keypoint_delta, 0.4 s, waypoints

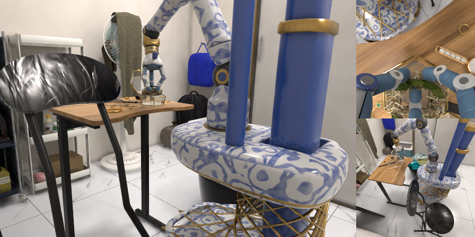R -104 112 1130, 7 95 -31, -95 16 26, 19, tips 0 -17 146, 16 10 146, -15 8 147. Base. Camera 875, 0 21 98, 100 -2 0

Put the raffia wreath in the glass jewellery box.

R501519500495501501503499499t500500499i499500500m501500499 B500500500
